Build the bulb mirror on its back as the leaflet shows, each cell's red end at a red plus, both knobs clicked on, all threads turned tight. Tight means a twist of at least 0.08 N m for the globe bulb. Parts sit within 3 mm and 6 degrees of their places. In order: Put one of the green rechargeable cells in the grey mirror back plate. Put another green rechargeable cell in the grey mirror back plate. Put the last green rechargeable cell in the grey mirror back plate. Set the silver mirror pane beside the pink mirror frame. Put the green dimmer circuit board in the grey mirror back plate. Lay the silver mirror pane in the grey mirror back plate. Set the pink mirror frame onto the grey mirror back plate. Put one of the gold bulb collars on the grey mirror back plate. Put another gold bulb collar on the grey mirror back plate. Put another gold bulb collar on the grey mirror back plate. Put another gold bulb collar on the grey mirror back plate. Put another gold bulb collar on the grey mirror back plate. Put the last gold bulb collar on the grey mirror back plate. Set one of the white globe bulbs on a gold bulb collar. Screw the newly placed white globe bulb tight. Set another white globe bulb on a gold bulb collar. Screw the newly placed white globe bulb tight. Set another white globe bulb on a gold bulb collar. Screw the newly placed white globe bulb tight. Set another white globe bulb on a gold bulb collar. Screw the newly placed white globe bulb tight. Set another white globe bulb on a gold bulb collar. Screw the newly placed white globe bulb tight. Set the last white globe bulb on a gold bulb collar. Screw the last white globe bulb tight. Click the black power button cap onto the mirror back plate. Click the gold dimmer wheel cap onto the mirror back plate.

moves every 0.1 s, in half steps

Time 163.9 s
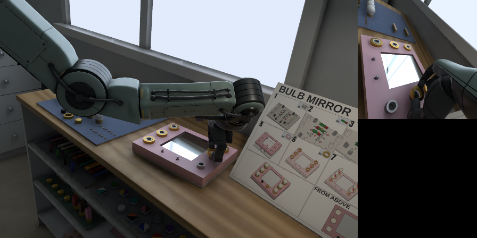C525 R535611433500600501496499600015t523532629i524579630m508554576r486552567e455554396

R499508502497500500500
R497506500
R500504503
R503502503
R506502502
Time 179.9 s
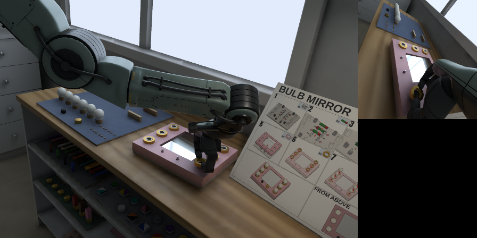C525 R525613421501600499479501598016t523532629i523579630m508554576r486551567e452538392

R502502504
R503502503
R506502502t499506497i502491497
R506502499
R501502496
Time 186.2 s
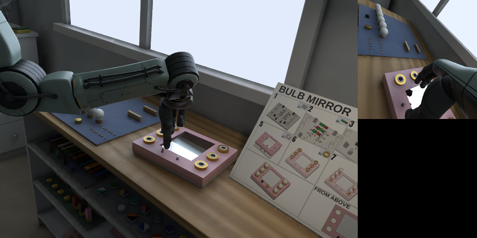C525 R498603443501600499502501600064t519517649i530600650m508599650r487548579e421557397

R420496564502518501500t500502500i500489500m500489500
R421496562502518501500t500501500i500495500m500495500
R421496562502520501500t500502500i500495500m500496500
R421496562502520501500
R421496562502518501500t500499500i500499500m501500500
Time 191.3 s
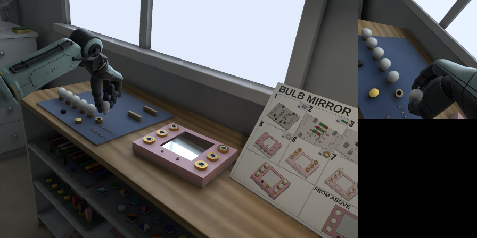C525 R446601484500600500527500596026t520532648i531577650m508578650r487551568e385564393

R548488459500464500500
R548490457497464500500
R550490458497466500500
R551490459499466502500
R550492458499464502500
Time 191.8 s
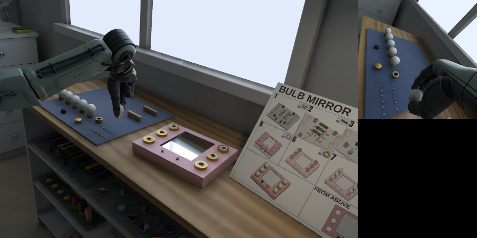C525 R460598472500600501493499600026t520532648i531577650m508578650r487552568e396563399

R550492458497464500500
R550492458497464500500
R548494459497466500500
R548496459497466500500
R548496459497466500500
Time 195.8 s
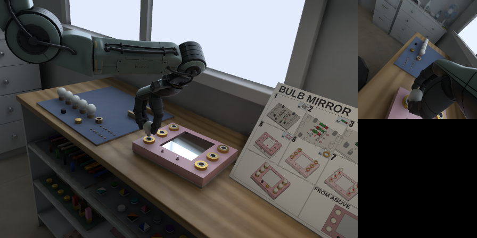C525 R486601450500600500433500574026t521532649i531577650m508577650r487552568e429531406

R502506501
R502512501
R502514501
R502512501
R500510500
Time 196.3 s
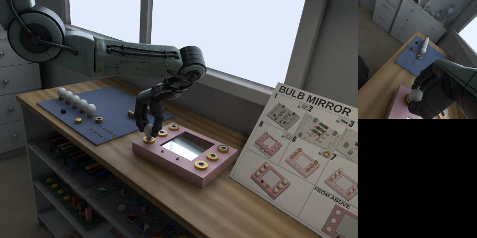C525 R486604450500600500433500574026t520532649i531577650m508577650r487552568e430531406

R500508500500500500500
R502506501
hold
hold
R500506500500540500500
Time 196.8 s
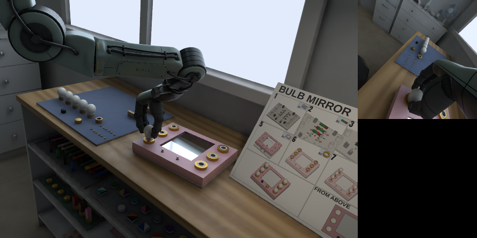C525 R486604450500600500436500577025t521533649i531577650m508577650r487552568e430530406

R500506500500578500500
R500504500500590500500
R500504500500590500500
R500504500501584498500
R500504500500578497500t499513497i499493498m500493497
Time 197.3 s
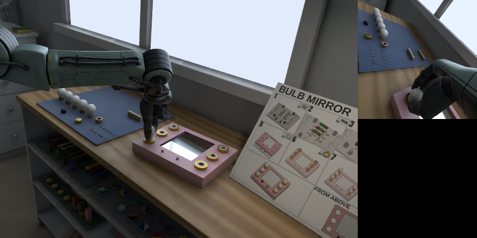C525 R486604450499600500513501599025t520533649i531577650m507577649r487552568e408540398

R500504500500574497500
R500504500501568498500
R500502500501560498500
R500502500498556499500
R500502500498554499500
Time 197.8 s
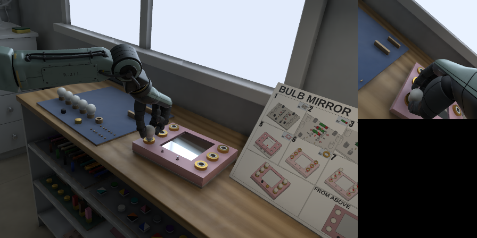C525 R486604450499600499567501574025t519533649i531576650m508577649r487552568e391543394

R501502498501552498500
R500502500501550498500
R500502500498548499500
R501502498498548499500
R501502498498548499500
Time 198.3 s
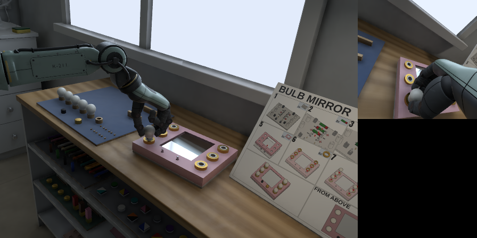C525 R486604450499600500594501534025t519533649i531576650m508577649r487552568e386543393

R500502500498548499500
R500502500500548500500
R501502498500548500500
R500502500498552499500
R500502500498558499500
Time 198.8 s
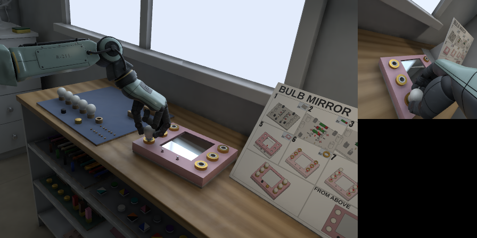C525 R486605450500600500599500486025t519533649i531576650m508577649r487552568e388543395

R500502500500560500500
R500502500500564500500
R500502500499570502500
R500502500499576502500
R500502500499580502500
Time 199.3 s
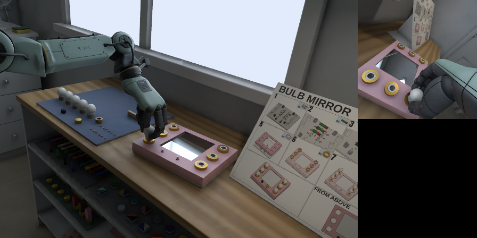C525 R486605450500600500568500426025t519533649i531576650m508577649r487552568e400540408

R500502500499584502500
R500500500499566502500t500507498i499497499m500497499
R500496500499530502500t501500500i500500501m500499500
Rt500499500i500501500m500501500
hold
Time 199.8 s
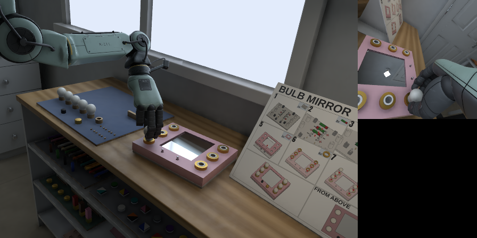C525 R486604450500600500535500406028t519531649i531578650m508578650r487552568e410536418

Rt500499500i500501500m500501500
Ri500501500m500501500
Rt500496500i500504500m500504500
Rt500499499i500501499m500502499
Rt500497500i500505500m500504500r500499502
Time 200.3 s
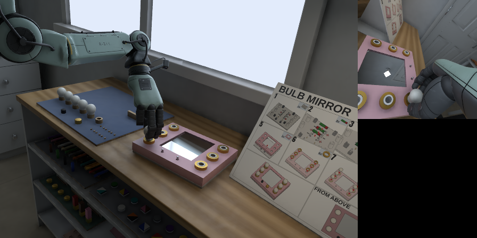C525 R486604450500600500536500407034t519528648i531580650m508582649r487552568e410536418

Ri500505500m500504500r500498506
Rr500497508
Rr500498508
Rr500499506
R500500500500492500500
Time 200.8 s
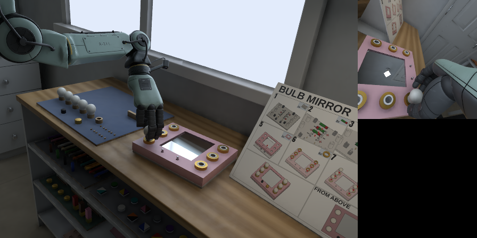C525 R486604450500600500536500407040t519526649i531586650m508585649r487548578e410536418

R500500500500460500500r500500502
R500500500500428500500
R497498500500418500500
R498498499501418498500
R500500500503422500500
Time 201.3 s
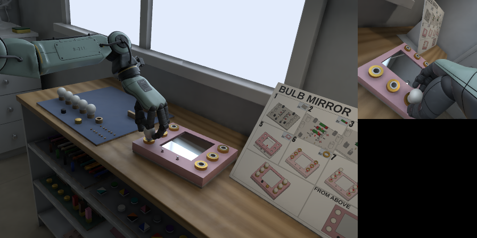C525 R486604450499600499587500450040t519526649i531586650m508586649r487549579e397541405

R500500500503430500500
R500500500501436498500
R500500500501440498500
R500498500501444498500
R500498500501448498500
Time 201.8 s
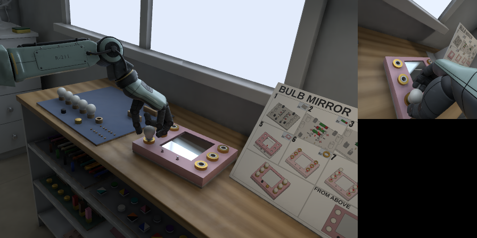C525 R486604450499600499600501507040t519526649i531586650m508586649r487549579e388543395

R501500498503450500500
R501500498503450500500
R500500500501452498500
R500500500501454498500
R500500500502452501500
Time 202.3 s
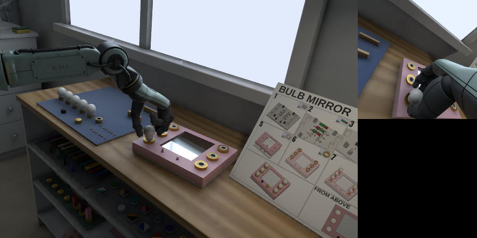C525 R486604450500600499585500552040t519526649i531586650m508586649r487549579e386543393

R501500498502452501500
R501500498500450500500
R500500500500448500500
R500498500502446501500
R501500498500444503500
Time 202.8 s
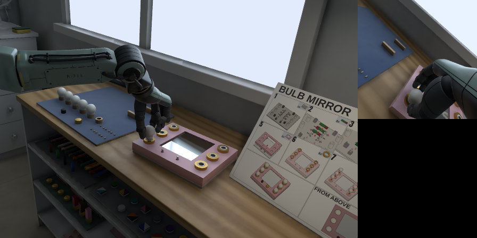C525 R486604450500600500549500587040t519526649i531586650m508586649r487549579e393543395

R501500498499440502500
R500500500500434500500
R500500500500428503500
R500500500500422503500
R503500500499416502500
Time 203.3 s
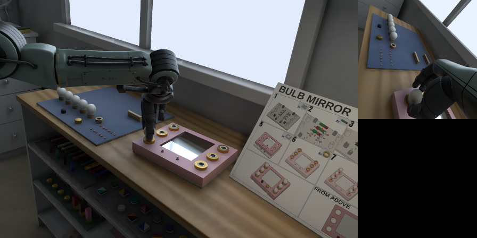C525 R486604450501600500482500598040t519526649i531586650m508586649r487549579e411539399

R503500500499412502500
R500498500499410502500
R498498499497410503500
R500498500496408502500
R500498500497410500500
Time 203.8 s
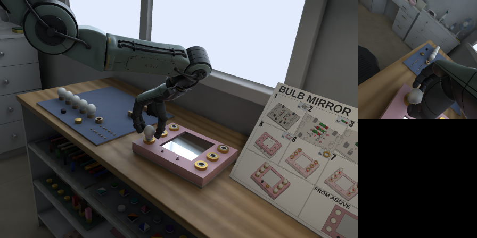C525 R487604450501600501413500549040t519526649i531586650m508586649r487549579e436527409

R499498502499410502500
R499498502496430502500
R500498500496468502500
R498498499497492500500
hold
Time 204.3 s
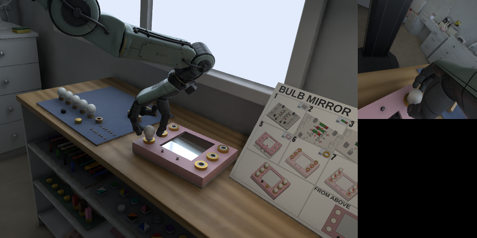C525 R486604450500600500401500511040t519526649i531586650m508586649r487549579e444519419

Rt500504500i500496500m500497501
Rt500506500i500494500m500496501
Ri500494500m500495500
Rt500505500i500494500m500494500
Rt500499500i500494500m500494500
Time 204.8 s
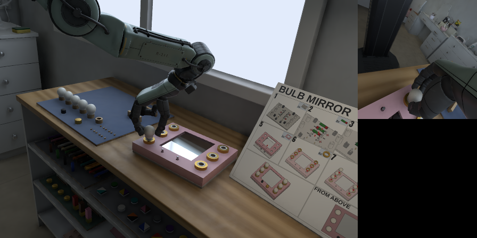C525 R486604450500600500401500511029t519531649i531579650m508579650r487549579e444519419

Ri500499500m500495500
Rt500504499i499497499m500499499
Rt501511498i499496499m500498499r500500498
Rt501516497i499493498m500496498r500500496
Rm500495498
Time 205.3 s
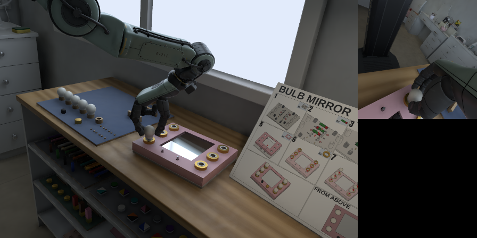C525 R486604450500600500401500511026t519532649i531578650m508578650r487549577e444519419

Ri499492498m500494498r500500496
Rr500500497
Rt502514497r500500497
Rr500501497
Rm500494498r500501497
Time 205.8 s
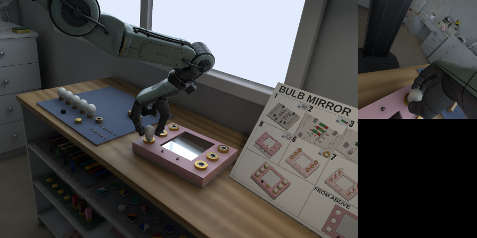C525 R486604450500600500401500511026t519532649i531578650m508577650r487549572e444519419

R500500500500520500500t502515496i499491497r500501497
R500500500500558500500r500501497
R498500499500584500500
R498500499501590498500
R498500499501590498500i498492498r500501499
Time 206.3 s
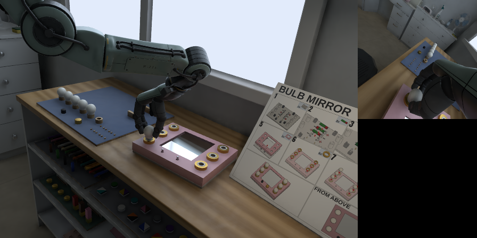C525 R486604450500600499427500569026t519532649i532577650m508577650r487550568e435528409

R498500499501590498500
R500500500501590498500
R499500502501590498500
R497500500501588498500
R497500500501582498500
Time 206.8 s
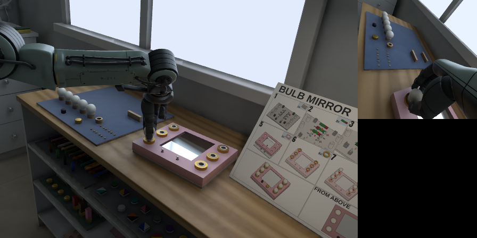C525 R486604450499600499504501600026t519532649i531577650m508577650r487551568e410539399

R499500502501574498500
R499498502500568497500
R499498502500564497500
R499498502500558497500
R499498502498554499500
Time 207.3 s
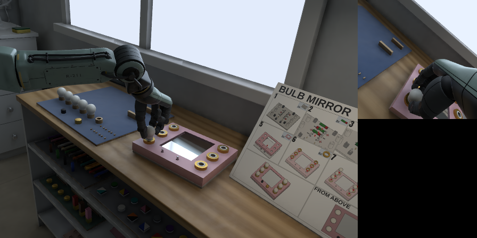C525 R486604450499600500562501579026t519532649i531577650m508577650r487551568e392543395

R499498502498552499500
R499498502500550497500
R499498502500550497500
R499498502498548499500
R499498502498548499500
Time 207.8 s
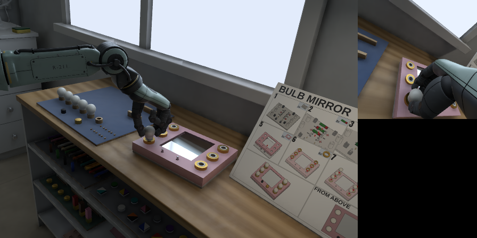C525 R486604450499600500591501541026t519532649i531577650m508577650r487551568e386543393

R499498502500548500500
R500498503500548500500
R500498503498550499500
R499498502498550499500
R500498503498554499500
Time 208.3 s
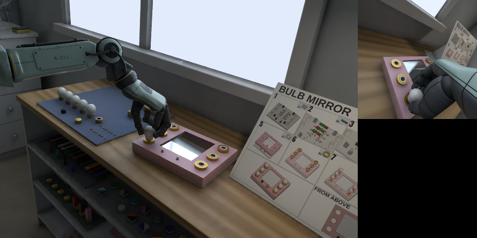C525 R486604450500600501600500493026t519532649i531577650m508577650r487551568e387543394

R500498503497558500500
R500498503499562502500
R502498501499568502500
R500498503497574500500t504515496m500493497
R500498503497578500500
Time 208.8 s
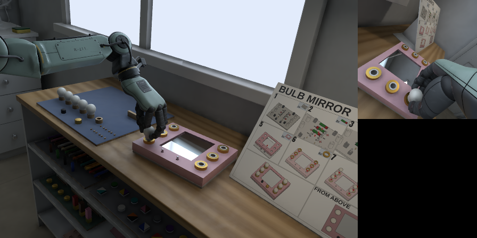C525 R486605450500600500574500433026t519533649i531578650m508577650r487551568e398541405

R502498501499582502500
R502496501499582502500t502512497i499493498m500495498
R502498501497554500500t500505499i500497499m500498499
Rt499500500i500501500m500501500
R502498501
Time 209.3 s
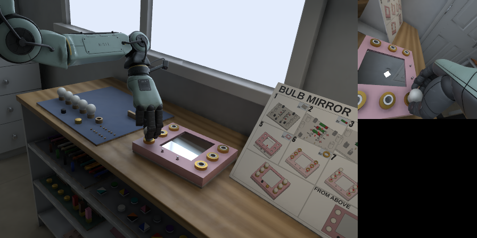C525 R486605450500600500535500406028t519531649i532578650m508578650r487551568e410536418

Rt501500500i500501500m500501500
Rt501500500i500501500m500501500
Rt501498500i500503500m500503500
Rt501496500i500504500m500505500
Ri500502500m500503500
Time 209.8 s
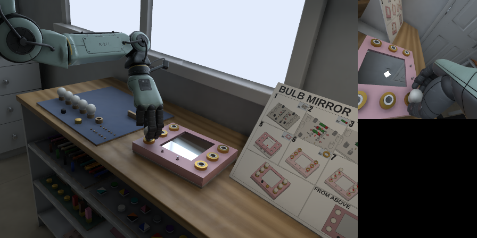C525 R486604450500600499536499407035t519528649i532582650m508583650r487551568e410536418

Rt500496500i500505500m500504500r500499504
Rt500499500r500499506
Ri499503500r500499506
Rr500499506
Rr500499506
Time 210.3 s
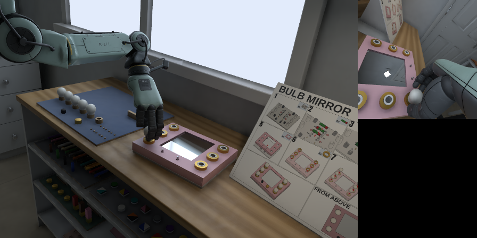C525 R486604450500600499536499407041t519526649i531586650m508585650r487549576e410536418

R500500500502484501500r500499505
R500500500502448501500
R498500499500424500500
R497500500500418500500
R498500499501420498500
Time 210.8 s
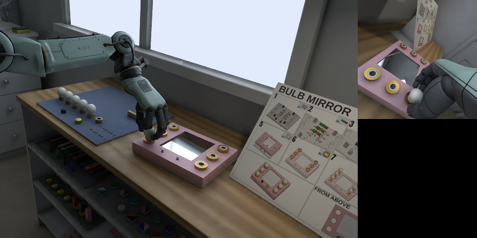C525 R486605450499600499581501441041t519526649i531586650m508586650r487549579e400540407

R500500500501426498500
R500500500501432498500
R500500500501436498500
R500500500503440500500
R500498500503446500500
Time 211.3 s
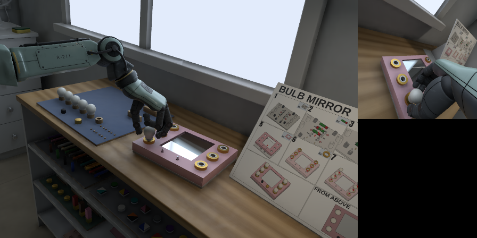C525 R486605450499600499600501500041t519526649i531586650m508586650r487549579e388543395

R500500500501450498500
R501500498501450498500
R501500498503452500500
R500500500503452500500
R500500500501452498500
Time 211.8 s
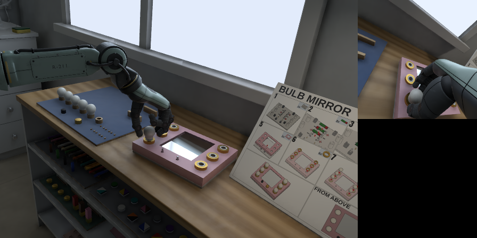C525 R486605450500600499588500547041t519526649i531586650m508586650r487549579e385543393

R500500500500452500500
R500500500502452501500
R500500500502450501500
R501500498500448500500
R501500498500448500500
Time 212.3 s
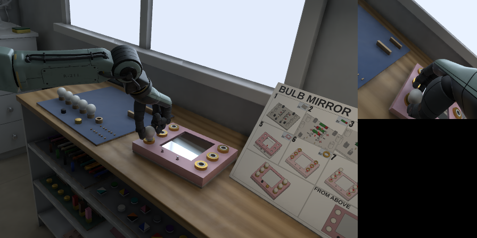C525 R486605450501600500556500583041t519526649i531586650m508586650r487549579e391543394

R500500500499444502500
R500500500499438502500
R501500498500434503500
R501500498500428503500
R500500500499420502500
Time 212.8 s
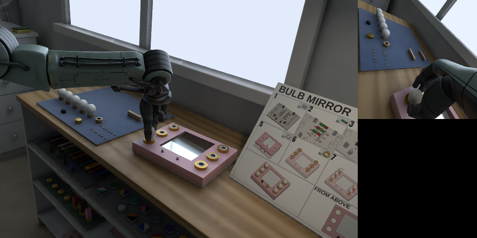C525 R486605450501600500495500600041t519526649i531586650m508586650r487549579e407540398

R500500500499414502500
R502500501499412502500
R502500501497410503500
R500498500497410503500
R500498500499410502500
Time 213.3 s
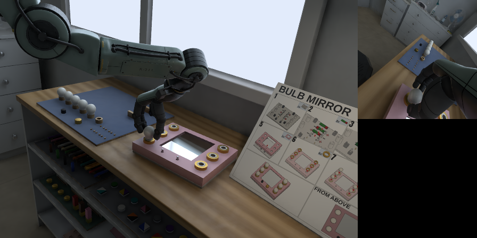C525 R486605450500600501421500561041t519526649i531586650m508586650r487549580e432529407

R498498499497408500500
R498498499497410500500
R500498500496438502500
R500498500496474502500
hold
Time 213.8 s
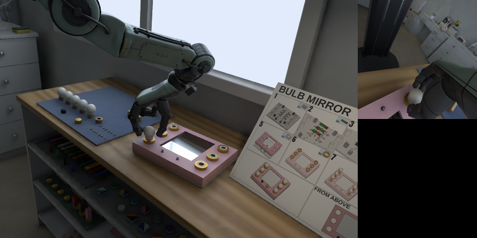C525 R486605450499600500401499510041t519526649i531586650m508586650r487549580e444518419

Rt500501500i500498500m500499500
Rt500505500i500495500m500496500
Rt500506500i500494500m500495500
Rt500505500i500494500m500495500
Rt500505500i500494500m500495500
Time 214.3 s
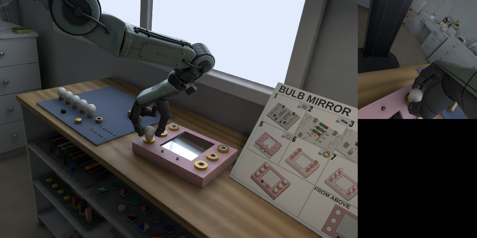C525 R486605450499600500401500511030t520531649i531580650m508580650r487549580e444518419

Rt500499500i500494500m500495500
Rt500501500i500498500m500499500
Rt500507498i500496498m500498498r500500499
Rt501514497i499495498m500496498r500500496
Rt501516496i499493498m500494498
Rr500500496
